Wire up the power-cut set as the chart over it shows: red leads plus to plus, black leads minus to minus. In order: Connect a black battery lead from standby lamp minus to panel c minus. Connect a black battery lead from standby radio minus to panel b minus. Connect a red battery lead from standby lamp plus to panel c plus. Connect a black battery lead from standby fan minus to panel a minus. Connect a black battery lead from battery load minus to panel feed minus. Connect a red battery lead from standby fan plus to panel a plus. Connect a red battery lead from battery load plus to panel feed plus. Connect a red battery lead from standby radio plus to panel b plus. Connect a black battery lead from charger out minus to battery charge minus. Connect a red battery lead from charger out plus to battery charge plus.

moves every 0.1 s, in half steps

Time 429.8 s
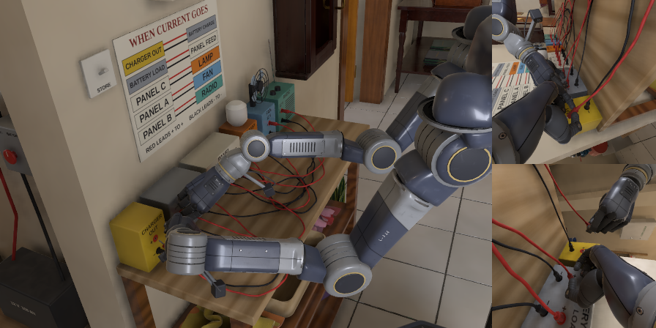C533 R454677473437571533454500411008t518531606i518564607m506544574r490540566l478540560e572651490 L446674438431563536454500411001t518465607i518443608m506454563r490456556l478458551e537664410

R500508504505500509500
R501508502503498505500
R500506500
R501506502
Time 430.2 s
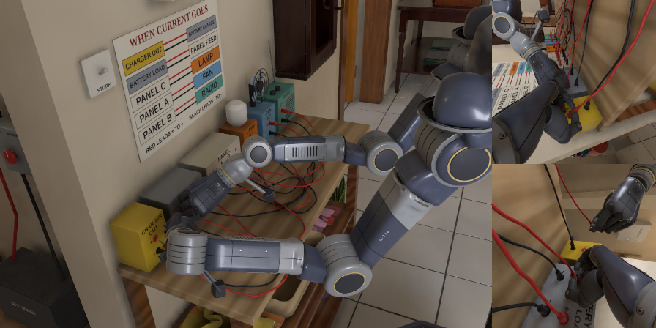C533 R453679474434567534454500411008t518531606i518564607m506544574r490540566l478540560e573652490 L446674438431563536454500411001t518465607i518443608m506454563r490456556l478458551e537664410

R503502501
hold
hold
Rt500504500i500495500
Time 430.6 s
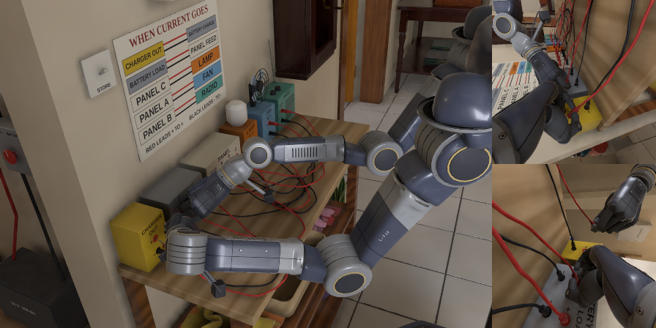C533 R453680474434567534454500411008t518531606i518564607m506544574r490540566l478540560e573652490 L446674438431563536454500411001t518465607i518443608m506454563r490456556l478458551e537664410

hold
Rt500504500
Ri501495500
Rt500502500i501495500
Rt500497500i500499500
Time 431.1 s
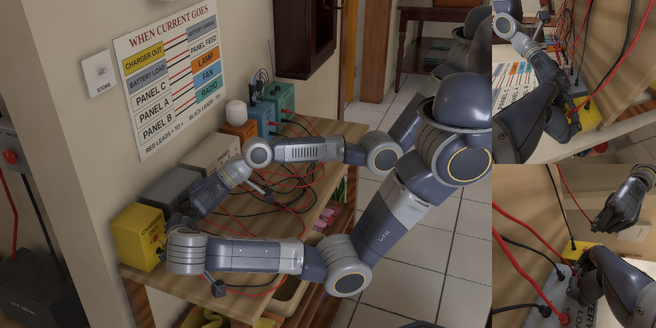C533 R453680474434567534454500411001t518534606i519558608m506544574r490540566l478540560e573652490 L446674438431563536454500411001t518465607i518443608m506454563r490456556l478458551e537664410

Rt501505497i501494496m500500499r500500499l501500499
Rt502514492i503488491m500500497r500500497l501500497
Rt502519489i504483488
Rm500500497r500500497
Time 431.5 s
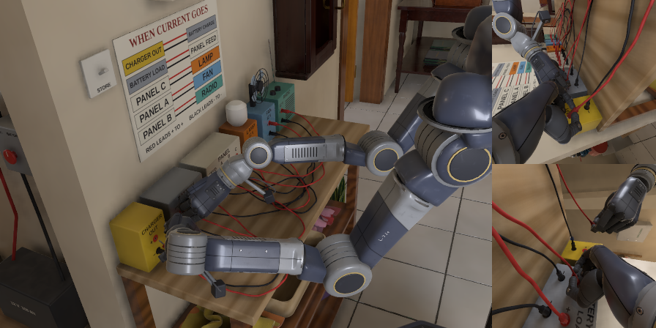C533 R453680474434567534454500411001t518534606i518557608m506544572r490540564l479540558e573652490 L446674438431563536454500411001t518465607i518443608m506454563r490456556l478458551e537664410

Rt502520488i504481487m500500497r500500497l500500498
Rm500500497l500500498
R499496503m500500497r500500497l500500498
R495496507499502498500m500500497r500500497l500501498
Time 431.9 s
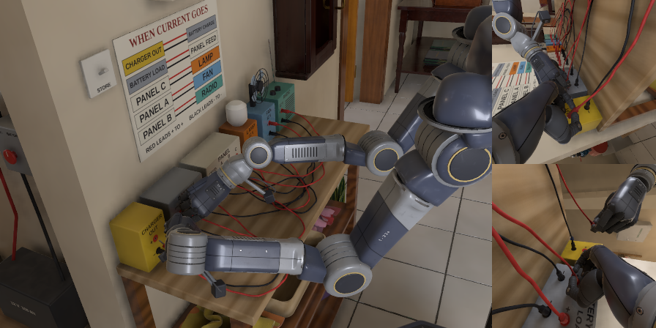C533 R453679474434567534454500411001t519535606i519557608m506544568r490540561l479540555e573652490 L447674438431563536454500411001t518465607i518443608m506454563r490456556l478458551e537664410

R490494512
R486494516t501520487m500500497r500501497l500501498
R483496520
R483496520
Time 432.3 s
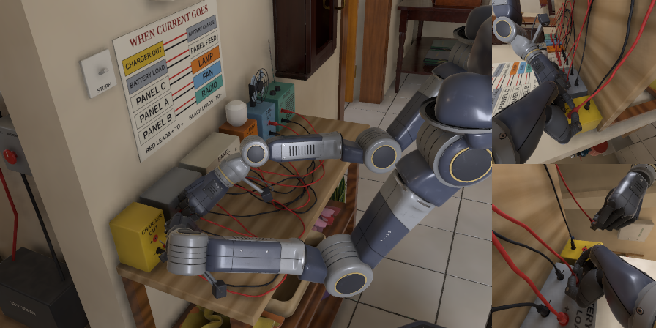C533 R452679474435568534454500411001t520534607i519557607m507544564r490541557l478541552e571650491 L447674438431563536454500411001t518465607i518443608m506454563r490456556l478458551e537664410

R485496519i503482489m500501498r499501499l500501498
R485494519
R485494519
R485496519t499520487r500502499
